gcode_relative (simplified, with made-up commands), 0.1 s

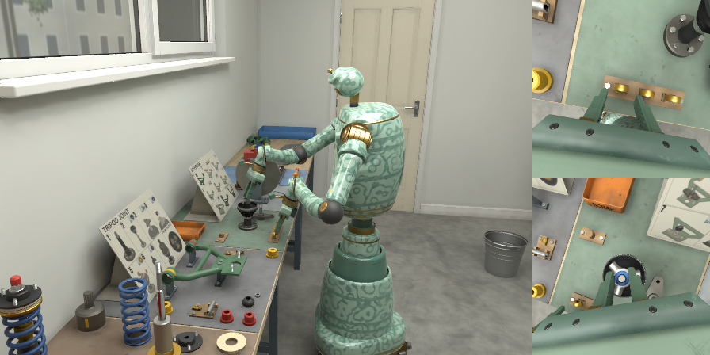R 535 59 159, 37 21 -90, 48 -88 0, 25. L 375 179 58, 37 -2 -93, -4 -100 1, 47. Base. Camera 179 1991 838, 13 -95 -29, -99 -14 0

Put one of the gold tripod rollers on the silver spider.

T1 G91 G1 X0.3 Y0.1 Z1.3 A0.0 B0.0 C0.0 S12.5
